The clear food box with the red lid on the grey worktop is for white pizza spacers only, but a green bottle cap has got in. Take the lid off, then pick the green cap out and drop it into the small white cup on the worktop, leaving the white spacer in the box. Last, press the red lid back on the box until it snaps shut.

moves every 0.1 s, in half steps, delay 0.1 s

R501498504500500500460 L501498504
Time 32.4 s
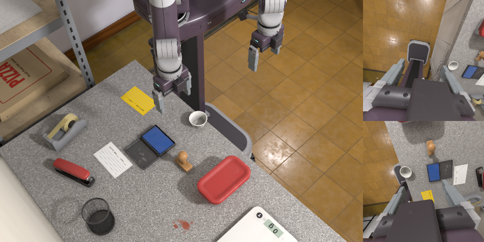C554 R481750452500600501425501434094e479628478 L551746487500600501425500433094e550634530

R504496499498506500460 L499498496496504501500
R508496492496512499460 L496498483490512500500
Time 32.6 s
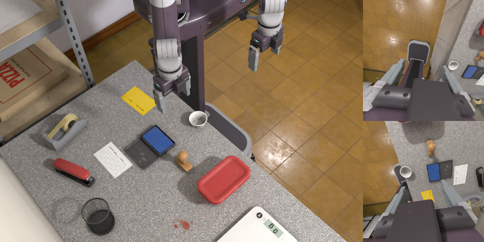C554 R481750452500600501425501434073e479628478 L551746487500600501425500434094e550634530

R515494486494520500469 L495498470484520500500
R520492481492528500500 L495498464480526501500
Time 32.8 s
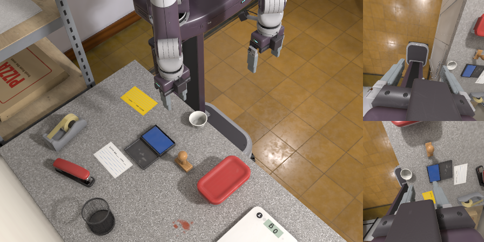C554 R482749450500600499421499439033e479628478 L551746484500600496421497438094e550634530

R521490478490530500500 L494496460478528501500
R521490478489530499500 L492496459478528501500
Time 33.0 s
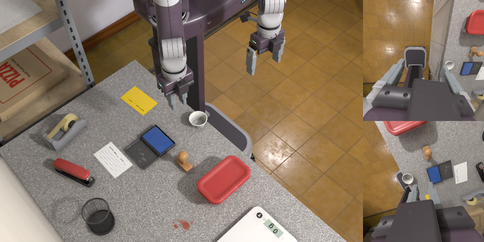C554 R485748447499600495413496451026e482628479 L550746479498599486414491450094e550634529

R521490478489530499500 L492496459478528501500
R521490478489530499500 L492496459478528501500
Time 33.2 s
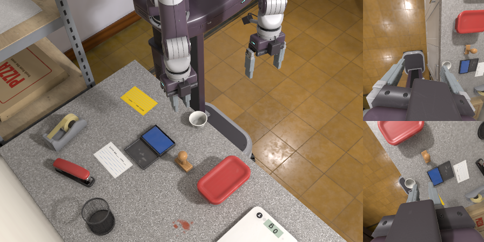C554 R487748445499600492409495459026e482628479 L549746475496598480410488458094e550634529

R521490478489530499500 L492496459476528502500
R524490480490530500500 L492496459476528504500
